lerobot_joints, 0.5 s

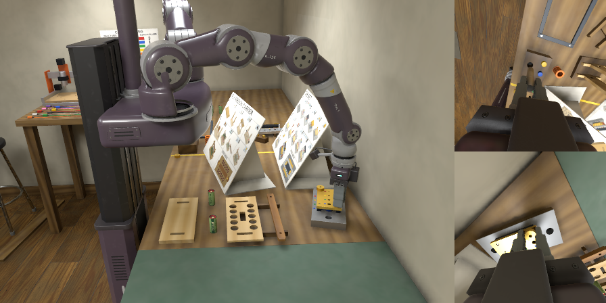R joints -15 78 10 62 1 30 42, 526 -62 923, 0 1 -100, -47 -88 -1, 23. L joints 99 55 11 93 1 21 -5, -2 605 1018, 0 0 -100, 100 9 0, 17. Torso joints 938. Base. Camera 188 -994 1488, 1 92 -39, 100 -2 -3
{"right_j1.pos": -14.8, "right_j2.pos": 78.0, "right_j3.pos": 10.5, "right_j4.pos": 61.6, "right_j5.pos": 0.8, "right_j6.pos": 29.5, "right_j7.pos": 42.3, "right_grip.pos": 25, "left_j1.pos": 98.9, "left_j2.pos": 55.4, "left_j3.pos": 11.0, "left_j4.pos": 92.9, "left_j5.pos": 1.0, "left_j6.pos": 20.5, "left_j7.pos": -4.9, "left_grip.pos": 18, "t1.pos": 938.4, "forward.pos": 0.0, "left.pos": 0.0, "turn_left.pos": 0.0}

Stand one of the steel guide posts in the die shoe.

{"right_j1.pos": -14.9, "right_j2.pos": 78.0, "right_j3.pos": 10.7, "right_j4.pos": 61.4, "right_j5.pos": 0.4, "right_j6.pos": 29.6, "right_j7.pos": 63.2, "right_grip.pos": 14, "left_j1.pos": 98.9, "left_j2.pos": 55.3, "left_j3.pos": 11.0, "left_j4.pos": 93.0, "left_j5.pos": 1.0, "left_j6.pos": 20.5, "left_j7.pos": -4.9, "left_grip.pos": 9, "t1.pos": 938.4, "forward.pos": 0.1, "left.pos": -0.1, "turn_left.pos": 0.0}
